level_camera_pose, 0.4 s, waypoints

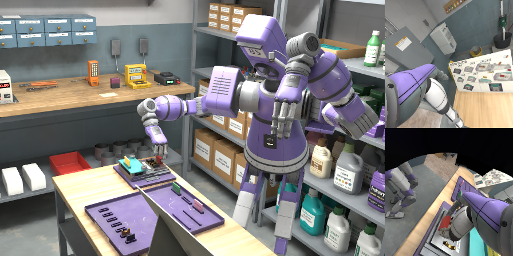R -112 769 1679, -4 100 -2, 53 0 -85, 19, tips 19 23 124, 19 68 125, 6 45 62, -10 44 55. L 249 380 1057, 0 100 0, 39 0 92, 96, tips 15 12 123, 21 -106 124, 4 -106 125, -13 -107 122. Base. Camera 834, 1 35 94, 100 -4 0
R472692670496600498553500415019t500500500i500500500m500500500r500500500 L562595514500600500539500592096t500500500i500500500m500500500r500500500 B500500500

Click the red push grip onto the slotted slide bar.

R472694670496600498554500416004t500532489i501470488m500499501
